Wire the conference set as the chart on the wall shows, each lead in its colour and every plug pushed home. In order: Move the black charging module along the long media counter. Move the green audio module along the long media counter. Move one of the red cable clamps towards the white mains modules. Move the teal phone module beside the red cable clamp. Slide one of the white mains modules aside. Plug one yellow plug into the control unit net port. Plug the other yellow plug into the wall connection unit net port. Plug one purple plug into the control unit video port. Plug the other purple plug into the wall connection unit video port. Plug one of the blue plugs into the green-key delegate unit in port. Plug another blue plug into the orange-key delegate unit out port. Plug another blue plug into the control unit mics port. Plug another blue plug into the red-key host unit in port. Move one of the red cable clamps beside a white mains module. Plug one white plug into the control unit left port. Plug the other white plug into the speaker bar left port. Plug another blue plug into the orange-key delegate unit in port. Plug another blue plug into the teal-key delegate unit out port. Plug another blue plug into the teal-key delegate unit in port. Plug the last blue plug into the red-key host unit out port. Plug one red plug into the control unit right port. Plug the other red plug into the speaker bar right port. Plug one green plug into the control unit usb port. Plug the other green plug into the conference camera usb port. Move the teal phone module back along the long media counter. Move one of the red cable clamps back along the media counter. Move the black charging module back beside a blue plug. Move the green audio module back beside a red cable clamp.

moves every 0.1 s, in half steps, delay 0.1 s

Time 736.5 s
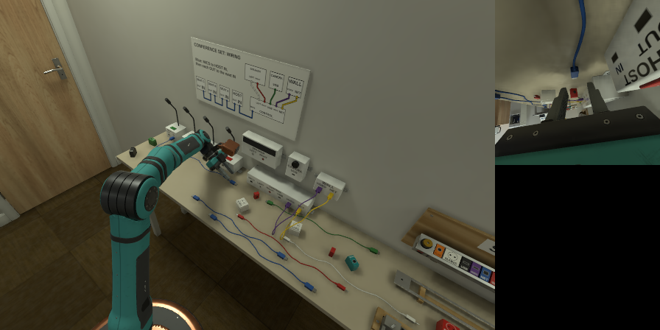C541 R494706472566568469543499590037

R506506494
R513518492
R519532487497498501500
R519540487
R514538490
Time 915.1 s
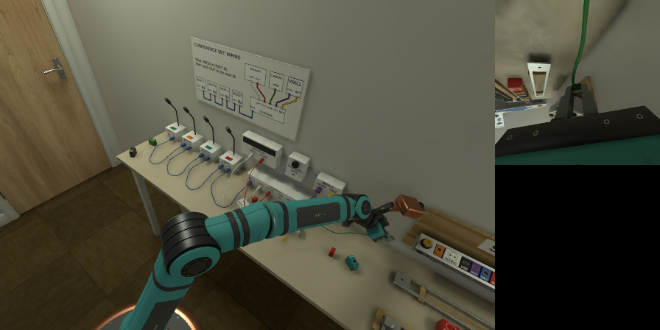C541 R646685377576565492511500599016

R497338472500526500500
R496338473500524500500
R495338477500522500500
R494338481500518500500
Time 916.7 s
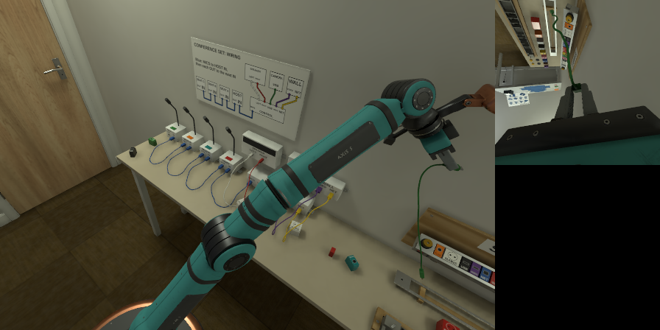C541 R641590369574565481524500597016

R441442487500448500500
R441464487502446501500
R441484487502446501500
R441496487503444499500
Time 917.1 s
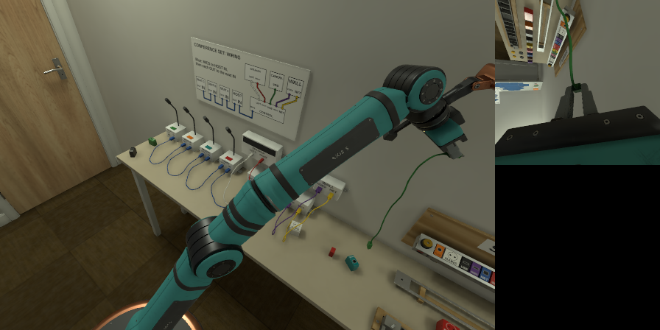C541 R633581367576565501498501600016

R441502487503444499500
R442504490503444499500
R444508492502444501500
R445510495502444501500
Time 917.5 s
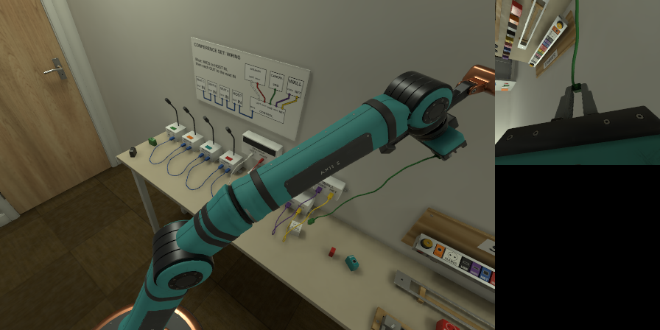C541 R625581366573565523470500595016

R447512494500444500500
R447510495500444500500
R447510494500446500500
R449510496502446501500
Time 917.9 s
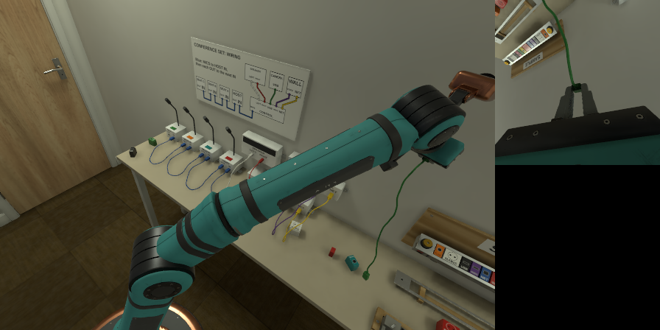C541 R617583365563565543443501582016

R449512496501446503500
R449512496501444503500
R451514497499444502500
R451512497500444500500
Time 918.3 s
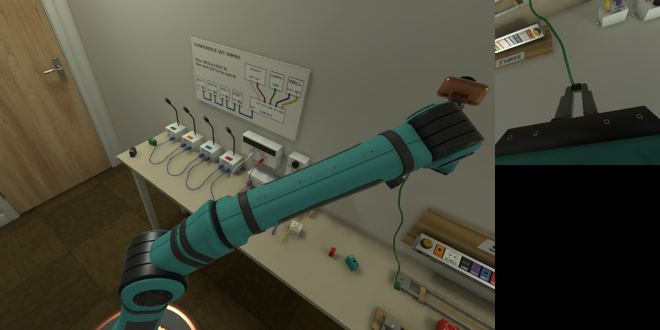C541 R610585364548565559423500563016

R451514497500444500500
R451514497502444501500
R451516497501444503500
R453516497499444502500
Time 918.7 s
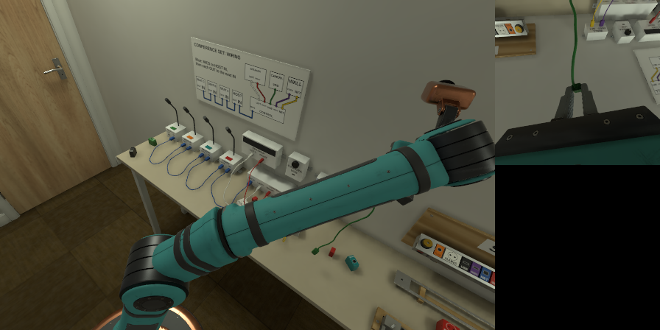C541 R603587363530565570408501538016

R455516496499446502500
R458514495499450502500
R461512496499456502500
R467510498499464502500
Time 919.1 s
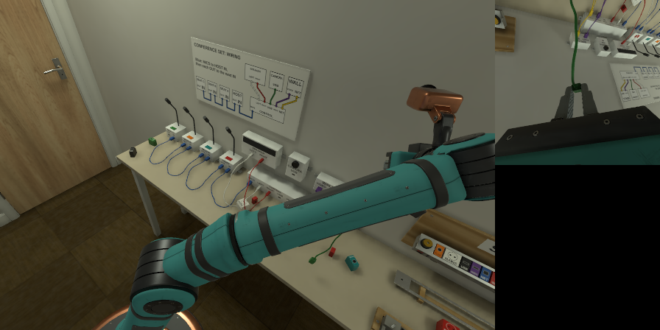C541 R597590363509565576401501512016

R475508498499472502500
R482506498499480502500
R486502498
hold
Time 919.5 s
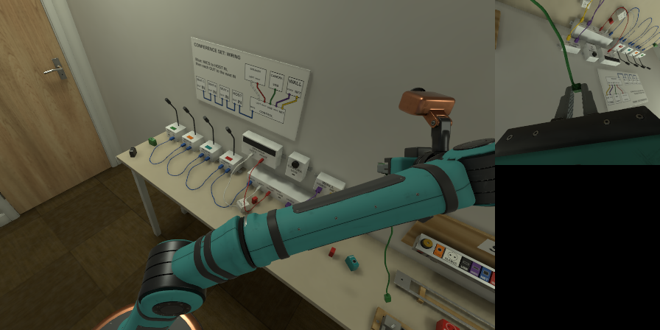C541 R593591362498565576400500497016

hold
hold
hold
hold
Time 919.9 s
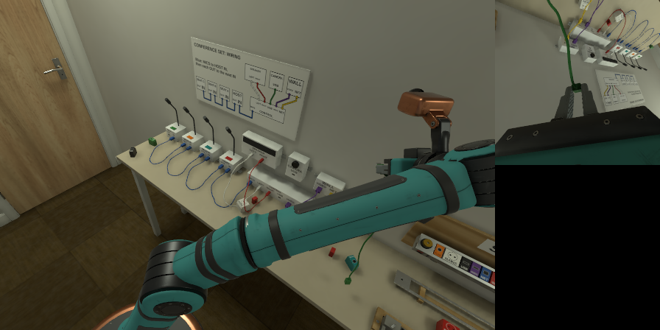C541 R593592362496565576400500495016

hold
hold
hold
hold
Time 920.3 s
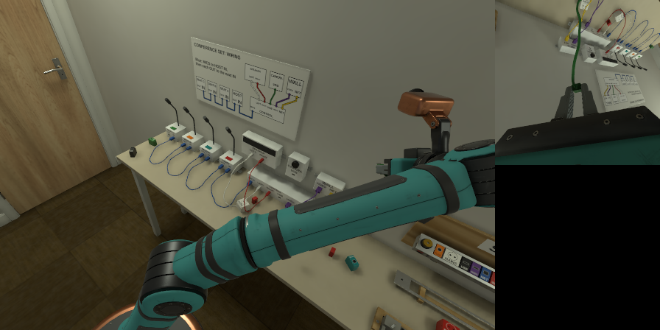C541 R593592362496565576400500495016

hold
hold
hold
hold
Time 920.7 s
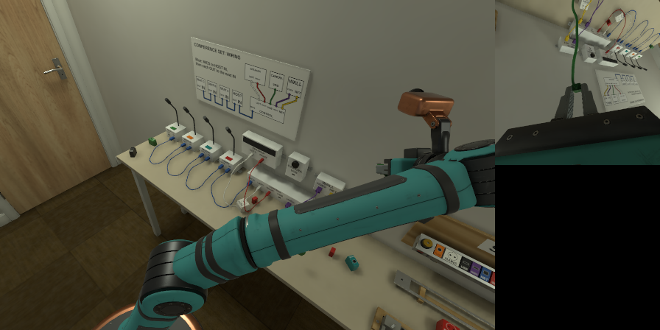C541 R593592362496565576400500495016

hold
hold
hold
hold
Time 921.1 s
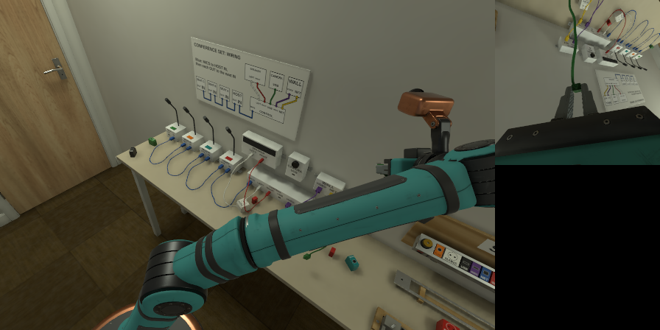C541 R593592362496565576400500495016

hold
hold
hold
hold
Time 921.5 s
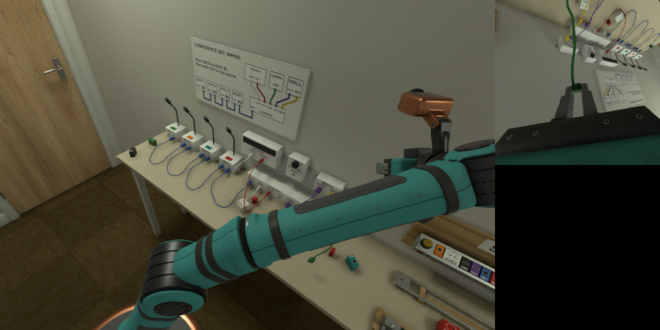C541 R593592362496565576400500495016

hold
hold
hold
hold
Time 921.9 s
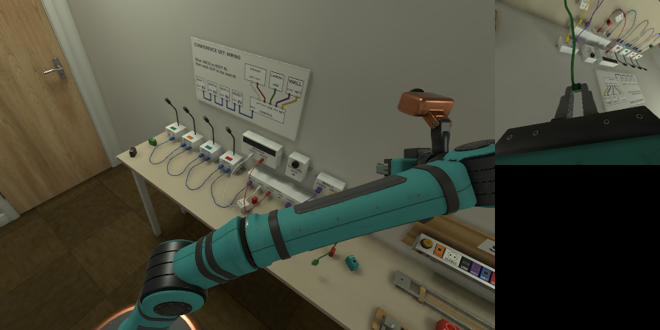C541 R593592362496565576400500495016

hold
hold
hold
hold
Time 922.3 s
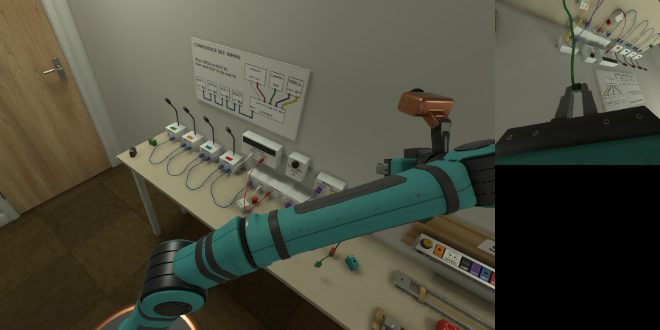C541 R593592362496565576400500495016

hold
hold
hold
hold
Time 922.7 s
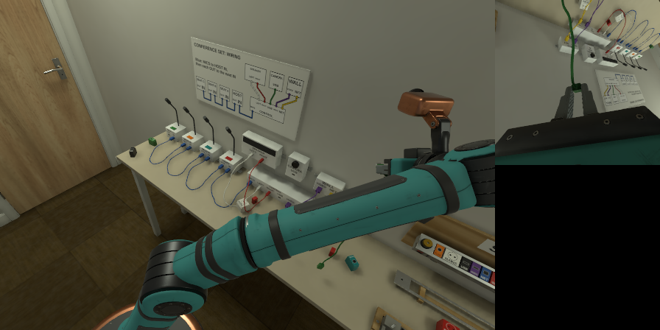C541 R593592362496565576400500495016

hold
hold
hold
hold
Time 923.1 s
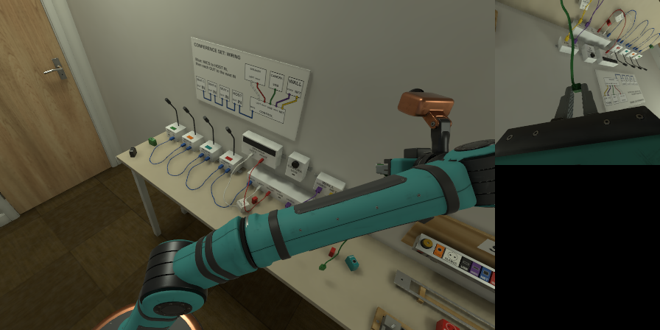C541 R593592362496565576400500495016

hold
hold
hold
hold
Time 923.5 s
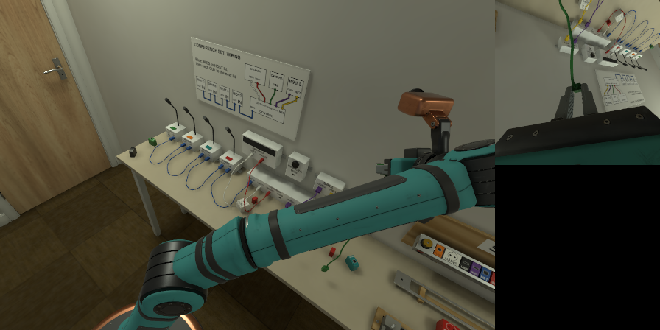C541 R593592362496565576400500495016

hold
hold
hold
hold
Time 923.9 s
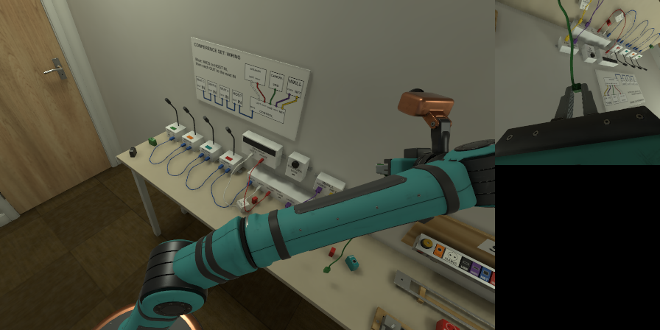C541 R593592362496565576400500495016

hold
hold
hold
hold
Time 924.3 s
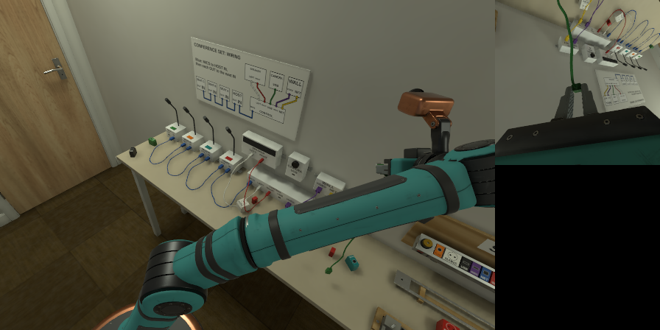C541 R593592362496565576400500495016

hold
hold
hold
hold
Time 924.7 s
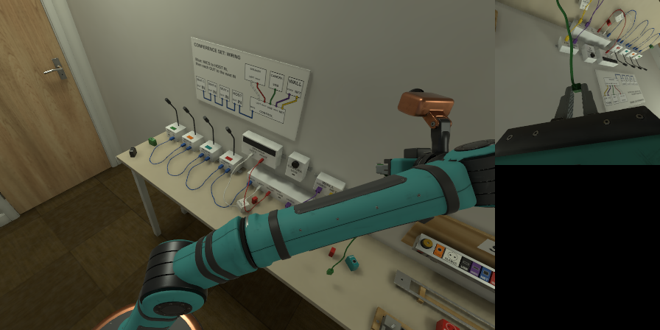C541 R593592362496565576400500495016

hold
hold
hold
hold
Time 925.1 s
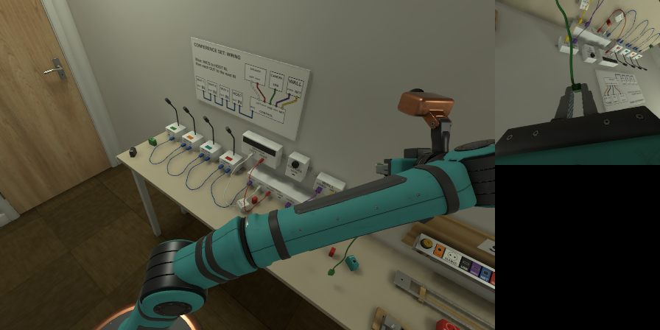C541 R593592362496565576400500495016

hold
hold
hold
hold
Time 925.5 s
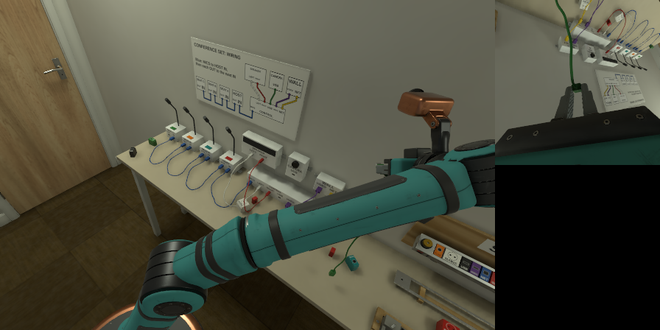C541 R593592362496565576400500495016

hold
hold
hold
R482506505500496500500
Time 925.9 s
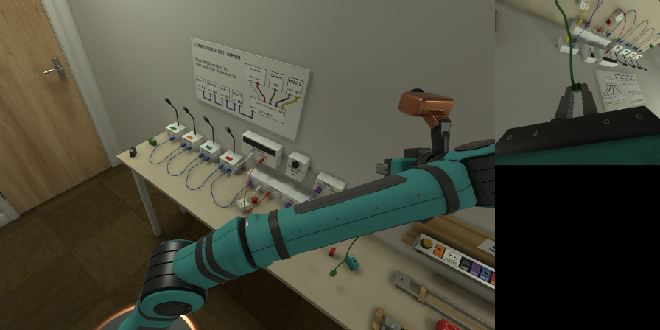C541 R593592362496565576400500495016

R465518510500490500500
R440536525500480500500
R421548542498472499500
R413558567498462499500
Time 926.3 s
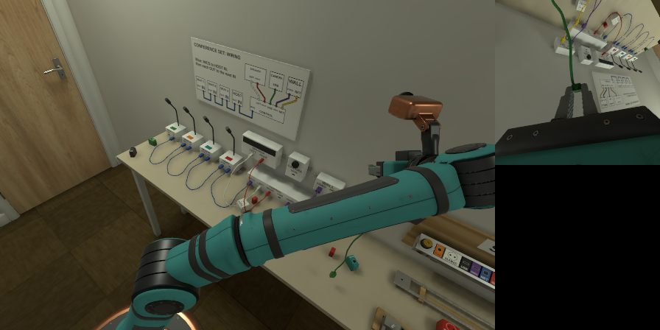C541 R588595364492565576401500490016

R411562587498454499500
R416560603500450500500
R421558613499448502500
R421560613499454502500
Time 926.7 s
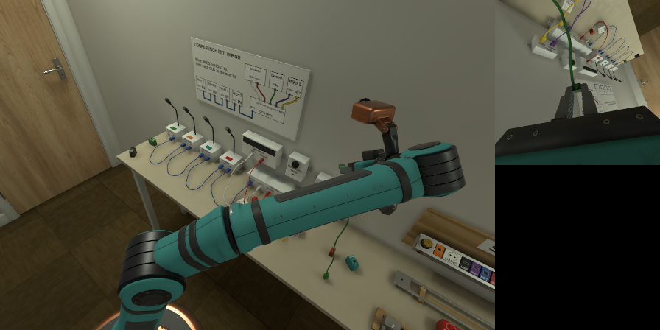C541 R576605377476565572405500467016

R420564611499462502500
R413574600500480500500
R407580587502496501500
R400586569500516500500
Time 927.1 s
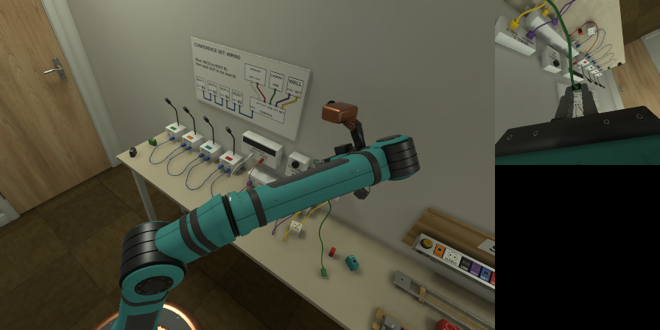C541 R564615394462565566413499450016

R399592553500530500500
R401594539501542498500
R404594532501550498500
R405594526501554498500
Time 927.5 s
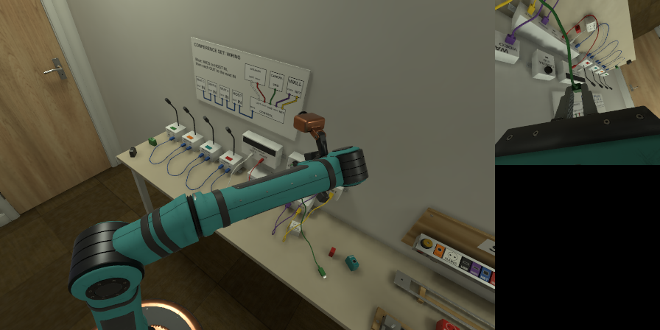C541 R549629402471565571407499463016

R408594523499556497500
R412598524499556497500
R421602525499556497500
R434610529501554498500
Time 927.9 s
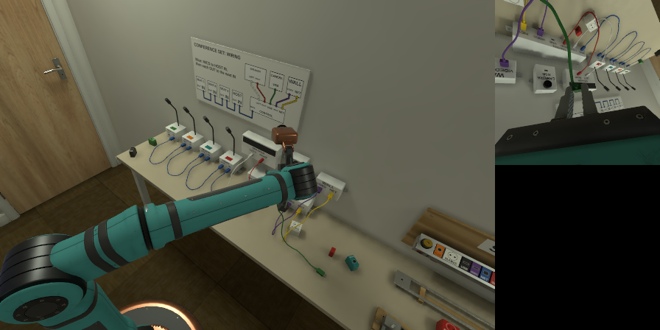C541 R535644407492565575400500490016

R452618533501554498500
R473628538500552500500
R495634541500552500500
R515638545500548500500
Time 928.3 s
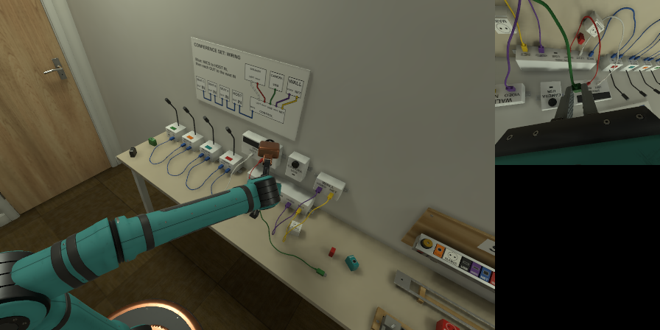C541 R528662412513565574402500518016

R529638547501546498500
R537638548501544498500
R542638547501542498500
R543638548501540498500
